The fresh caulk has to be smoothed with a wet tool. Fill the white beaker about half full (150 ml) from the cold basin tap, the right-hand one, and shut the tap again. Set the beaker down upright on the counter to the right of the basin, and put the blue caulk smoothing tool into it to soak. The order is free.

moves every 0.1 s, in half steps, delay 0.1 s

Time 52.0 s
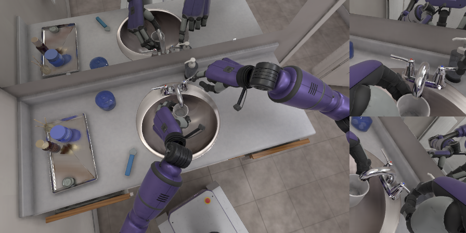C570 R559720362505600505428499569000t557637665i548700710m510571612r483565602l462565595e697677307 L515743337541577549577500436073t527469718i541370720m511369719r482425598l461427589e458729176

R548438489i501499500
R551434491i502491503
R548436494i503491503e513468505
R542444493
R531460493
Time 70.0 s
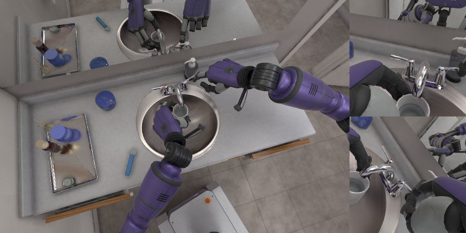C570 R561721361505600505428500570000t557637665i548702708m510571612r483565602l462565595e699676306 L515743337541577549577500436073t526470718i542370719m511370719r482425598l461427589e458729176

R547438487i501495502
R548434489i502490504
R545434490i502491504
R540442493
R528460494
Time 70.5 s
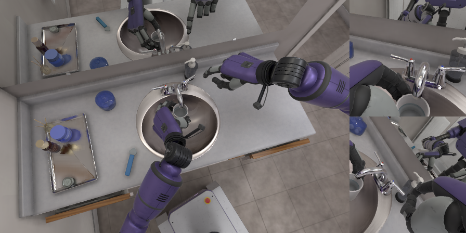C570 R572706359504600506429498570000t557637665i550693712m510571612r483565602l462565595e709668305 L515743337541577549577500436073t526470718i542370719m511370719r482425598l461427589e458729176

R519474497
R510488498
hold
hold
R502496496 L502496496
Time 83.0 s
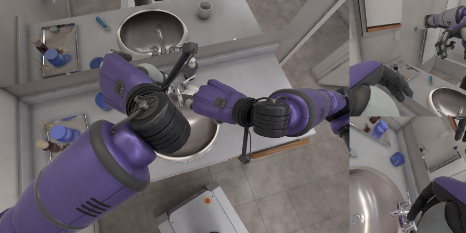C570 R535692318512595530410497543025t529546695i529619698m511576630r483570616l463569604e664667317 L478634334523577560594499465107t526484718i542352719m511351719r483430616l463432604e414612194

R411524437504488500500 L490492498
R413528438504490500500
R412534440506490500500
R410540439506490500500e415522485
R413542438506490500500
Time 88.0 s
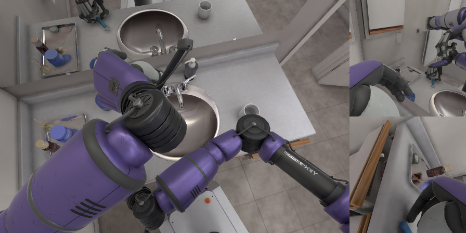C570 R453741262507587549401499516015t529553695i529613697m511575629r483570616l463569604e582676289 L477633334521577560594501466107t526484718i542352719m511351719r483430616l463432604e414611193

hold
Rt500502500
Rt500502500i500496500
Rt500503500
Rt500503500
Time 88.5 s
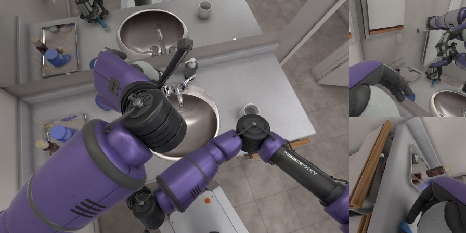C570 R453741262507587549401499516010t529556695i530609697m511575629r483570616l463569604e582676289 L477633334521577560594501466107t526484718i542352719m511351719r483430616l463432604e414611193

Ri500496501m500501501
Rt500503500
Ri500496500
Rt501503500i501495500
hold
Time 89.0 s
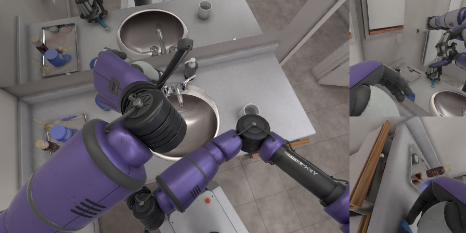C570 R453741262507587549401499516005t529560695i530607698m511576630r483570616l463569604e582676289 L477633334521577560594501466107t526484718i542352719m511351719r483430616l463432604e414611193

Rt500498500i500499500
Rt500501499i500497499m500500498r500500498l500500498
Rt501505498i501494497m500499494r500500495l501500495
Rt501507498i501492497r500500495
Rt501506498m500500494r500500495l501501496
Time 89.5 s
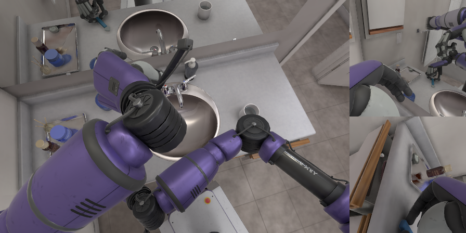C570 R453741262507587549401499516003t529561695i531604697m511575625r483570611l463569600e582676289 L477633334521577560594501466107t526484718i542352719m511351719r483430616l463432604e414611193

Rt501507498i501493498m500500494r500501495l501501496
Rm500500494r500501495l501501496
Rm500500495r500501495l501501496
Rm500500495r500501495l500501496
Ri501492498m500500495r500501495l500501496
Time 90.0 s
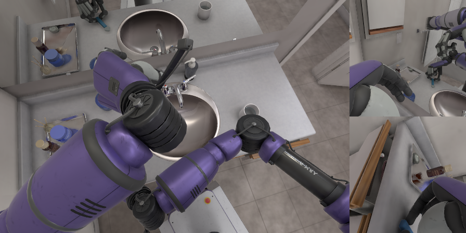C570 R453741262507587549401499516003t529561695i531604697m511576615r483571604l463571593e582676289 L477633334521577560594501466107t526484718i542352719m511351719r483430616l463432604e414611193

R503502499m500501496r499501496l500501496
R503498499m500502497r499502497l500501497
R504490500
R506478500m500502498r499503498l500501499
R512464503498500499500t501504498i501495498
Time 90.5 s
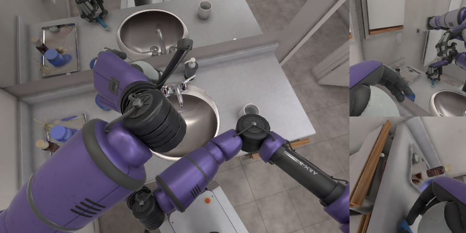C570 R454739263508587549401500516004t529561695i531604698m511578610r482573599l462573589e582675290 L477633334521577560594501466107t526484718i542352719m511351719r483430616l463432604e414611193

R523452507496500500500t500502499i500498499r500502499
R539446516491500501500t500503499e541484536
R557444526487500501500t501504499i501496499e561486547
R573444532482502501500t501505498i501495498e580492553
R584444537478502500500t501506498i501494498e593498553
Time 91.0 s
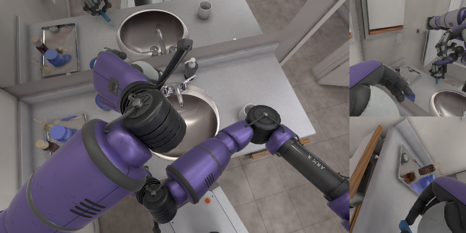C570 R465726267505591541401498515005t530560695i531604698m511579609r483575598l461573589e595672300 L477633334521577560594501466107t526484718i542352719m511351719r483430616l463432604e414611193

R589444541478502500500t500507498i501494497e600498552
R589444541478502500500t500508498i501493497e602496546
R589444541477502497500e600494541
R590444539477502497500t501508497i501492497e598492534
R590444539477502497500e598490530
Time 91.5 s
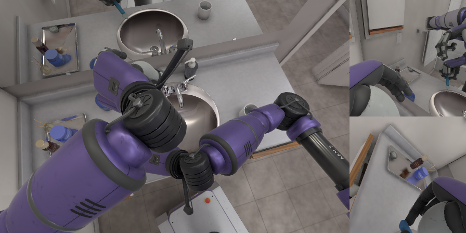C570 R489712276501597523401498515004t529561695i531604697m511579609r483575598l461573589e624670312 L477633334521577560594501466107t526484718i542352719m511351719r483430616l463432604e414611193

R589444541479504498500e598488525
R589444541479502498500
R589444541477502497500
R591446542477502497500
R591450542477502499500
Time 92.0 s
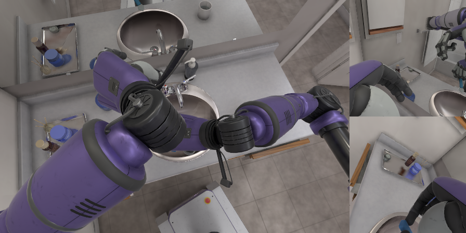C570 R512697286499600504401498516004t529561695i531604698m511579609r483575598l461573589e652668317 L477633334521577560594501466107t526484718i542352719m511351719r483430616l463432604e414611193

R594458541477502499500
R599468543477502499500
R600476546474502500500
R602484546474500500500e606502479
R603488549474500500500
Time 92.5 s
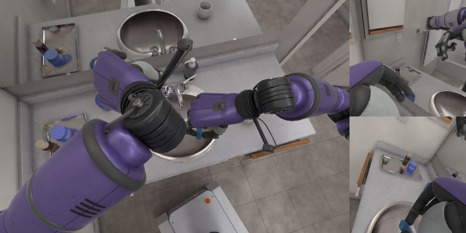C570 R537690296495599484401498516004t529561695i531604698m511579609r483575598l461573589e684667314 L477633334521577560594501466107t526484718i542352719m511351719r483430616l463432604e414611193

R604490547474502500500
R604490547472502499500
R604492547474500500500
R603494549475500498500
R600496546477500497500
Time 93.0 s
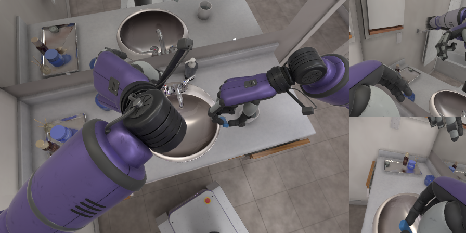C570 R564687307491592463401498517004t529561695i531604698m511579609r483575598l461573589e712667303 L477633334521577560594501466107t526484718i542352719m511351719r483430616l463432604e414611193

R595500542479500498500
R591504537481500499500e534494481
R585508535484500498500
R581512534486500497500
R578514532488500497500
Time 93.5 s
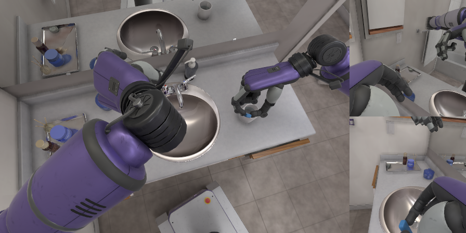C570 R586688317489585449402498518004t529561695i531604698m511579609r483575598l461573589e729663294 L477633334521577560594501466107t526484718i542352719m511351719r483430616l463432604e414611193

R576514531490498498500
R570514529491498496500
R560512523493498497500
R547508517494498498500
R532506511
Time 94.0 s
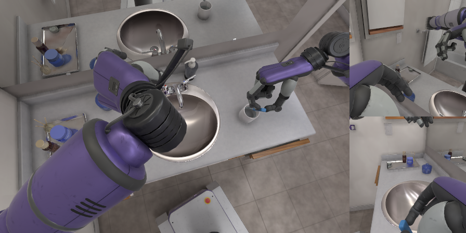C570 R602691323489581443402498518004t529561695i531604698m511579609r483575598l461573589e737660288 L477633334521577560594501466107t526484718i542352719m511351719r483430616l463432604e414611193

R519504506497500497500
hold
Rt501506498i501495498r499501499
R503498499t501503499i500497499
Rm500500501
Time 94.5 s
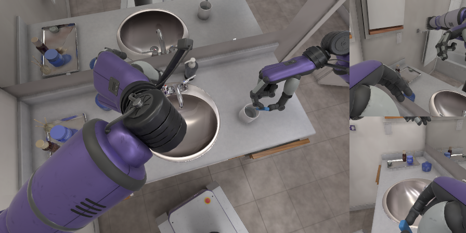C570 R605691324490581442402500518005t529561695i530604698m511579609r482575598l461573589e737660288 L477633334521577560594501466107t526484718i542352719m511351719r483430616l463432604e414611193

Rr500500501l501500501
hold
R501502498
R501506498503500499500
R501516498
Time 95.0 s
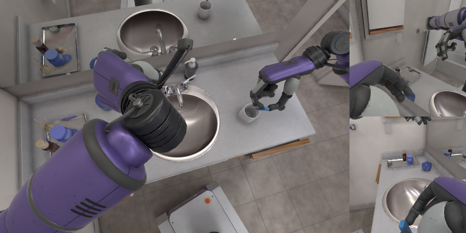C570 R605692324490581442402501517005t530560696i530604698m511579610r482575599l461573590e736660288 L477633334521577560594501466107t526484718i542352719m511351719r483430616l463432604e414611193

R498522499504500500500
R497532501504500500500e477518514
R497538501504500500500t501504499m500500501
R497540501506500500500
R498542499509500499500t501505498i501495498m500500499r500500499
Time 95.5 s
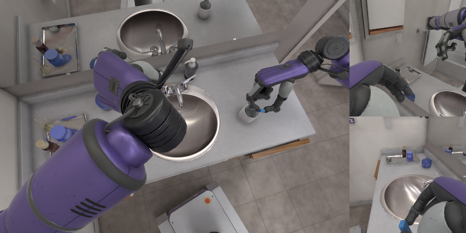C570 R604701325491583445401501517005t530560696i530604698m511579611r482575599l461573590e737662287 L477633334521577560594501466107t526484718i542352719m511351719r483430616l463432604e414611193

R501540498509502499500t501506498i501494498m500500499
R501538498509502499500t500507497i501494497l501500499
R503534499511500500500t500508497i501493497
R501532498511500500500t501509497i501492497
R501526498509500499500r499501499
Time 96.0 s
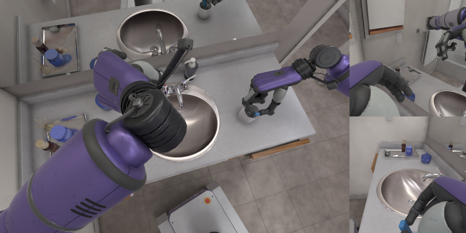C570 R603712326492587452401500517004t529561695i531604698m511579610r483575598l462573589e739662285 L477633334521577560594501466107t526484718i542352719m511351719r483430616l463432604e414611193

R502522496507500499500t501508497i501493497m500500499
R503516497507502499500i501492497
R503512499506502500500t501506498i501495498
R501506498i501494498
R501502498502500501500t501504499i501496499
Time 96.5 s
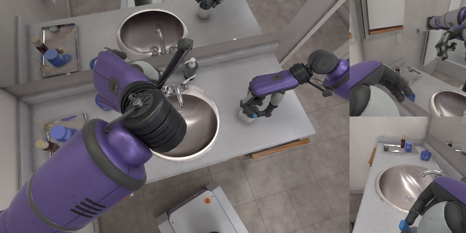C570 R603717326493590456402500517004t529561695i531604698m511579609r482575598l461573589e740662284 L477633334521577560594501466107t526484718i542352719m511351719r483430616l463432604e414611193

R503500499i501497499m500500501
Rl501500501
Rr500500501
hold
Rt500503499m500500501
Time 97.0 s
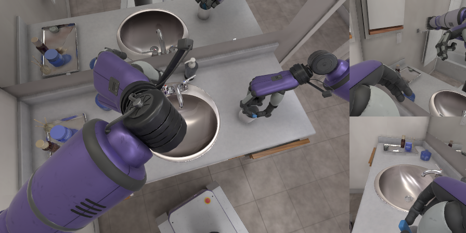C570 R603717326492590456401500517005t530561696i531604698m511579610r482575599l461573590e740662284 L477633334521577560594501466107t526484718i542352719m511351719r483430616l463432604e414611193

Rt500501500i500499500r500500499l501500500
R502498496t500499500i500501500m500500499l500500499
Rt500498500i500502500m500500499
Rt500497500i500503500
Rt500496500i499504500
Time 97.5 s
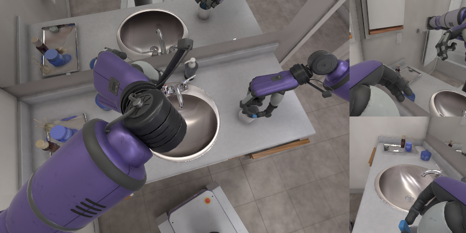C570 R603717326493590456401500517008t529558696i531607699m511579610r482575598l461573589e740662284 L477633334521577560594501466107t526484718i542352719m511351719r483430616l463432604e414611193

Rt500489500i499510499m500498508r500497505l502497504
Rt499489500i498510499m500497513r500497511l501498505
Rm500497513r500497511l501497509
Rm500500510r500499503
Rt500499500m500501506r500500504l501500503
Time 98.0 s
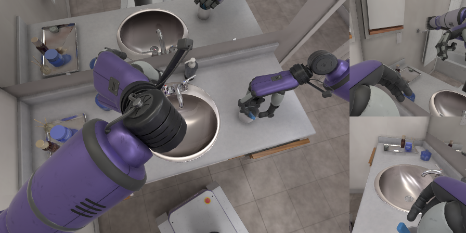C570 R603717326493590456401500517025t528546696i529618698m511575626r483571609l462569598e740662284 L477633334521577560594501466107t526484718i542352719m511351719r483430616l463432604e414611193

Rm499501504r500500504l501500503
Rl501500503
Rm500500501r500500504l500500503
Rm500500501l500500503
Rl501499502
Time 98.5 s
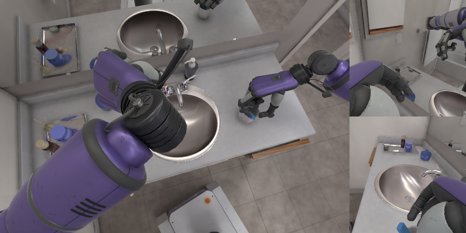C570 R603717326493590456401500517026t528546696i529618698m511576629r483571615l462569603e740662284 L477633334521577560594501466107t526484718i542352719m511351719r483430616l463432604e414611193

R503494499
R502490501l501499501
R503480503
R503472503
R504460506
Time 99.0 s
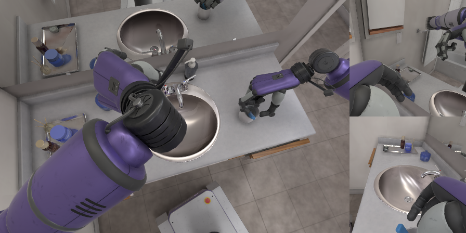C570 R604713327492590456402500517026t528546696i529619698m511576630r483571616l463568604e740662284 L477633334521577560594501466107t526484718i542352719m511351719r483430616l463432604e414611193

R503448508
R504438512
R504430512e463504532
R504422512
R505416515
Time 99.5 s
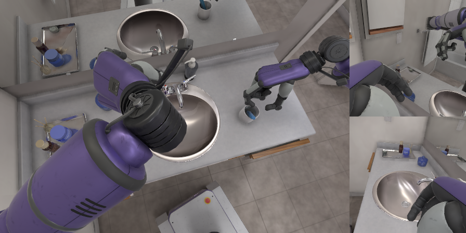C570 R604697330492590457402500518026t528546696i529619698m511576630r483571616l463568604e738658288 L477633334521577560594501466107t526484718i542352719m511351719r483430616l463432604e414611193

R505416513
R503418514
R504430512
R503442508
R502460505
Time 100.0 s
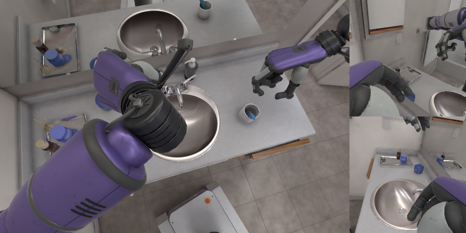C570 R605677334492590457402500518026t528546696i529619698m511576630r483571616l463568604e732656293 L477633334521577560594501466107t526484718i542352719m511351719r483430616l463432604e414611193

R501474503
R502488501
hold
hold
hold
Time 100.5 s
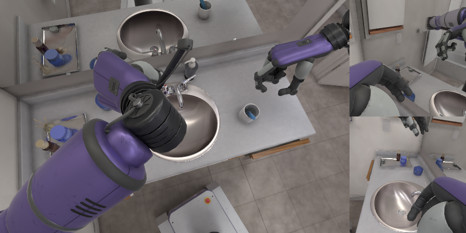C570 R605674335493590456402500517026t528546696i529619698m511576630r483571616l463568604e731656294 L477633334521577560594501466107t526484718i542352719m511351719r483430616l463432604e414611193

R502498496
hold
R502498496
hold
hold
